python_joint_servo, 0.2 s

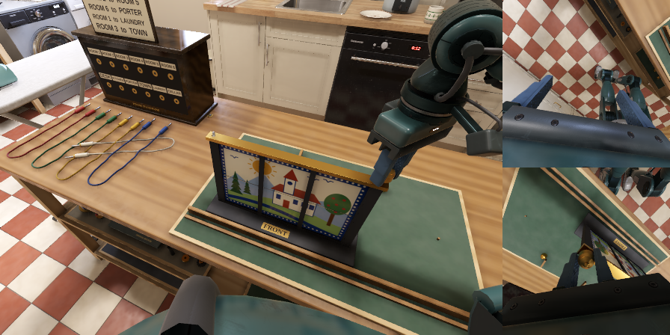R joints 109 74 -95 128 -78 96 -141, 338 -288 1046, 1 1 -100, -28 96 0, 26. L joints 10 119 5 120 123 -89 28, 316 373 1135, 0 0 -100, 0 -100 0, 110. Torso joints 407. Base. Head -11 45. Camera 109 -15 1338, 69 -14 -71, -19 -98 0
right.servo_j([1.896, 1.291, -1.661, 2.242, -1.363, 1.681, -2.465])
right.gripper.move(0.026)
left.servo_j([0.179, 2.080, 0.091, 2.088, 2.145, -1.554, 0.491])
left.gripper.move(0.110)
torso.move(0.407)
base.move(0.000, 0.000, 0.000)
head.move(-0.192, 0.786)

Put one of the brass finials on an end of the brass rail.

right.servo_j([1.889, 1.293, -1.665, 2.246, -1.369, 1.677, -2.464])
right.gripper.move(0.000)
left.servo_j([0.183, 2.079, 0.089, 2.089, 2.144, -1.556, 0.492])
head.move(-0.190, 0.786)
